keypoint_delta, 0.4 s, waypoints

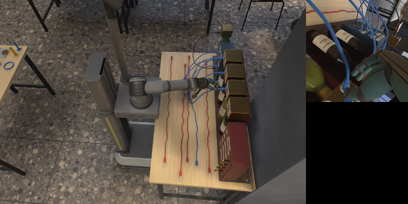R 319 1154 798, 85 48 -21, 9 26 96, 25, tips 13 21 104, 17 57 105, 4 58 105. Base. Camera 1476, -5 85 52, 100 5 0

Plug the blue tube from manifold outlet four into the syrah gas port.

R458480426498502496499503505t500500500i500500500 B500500500
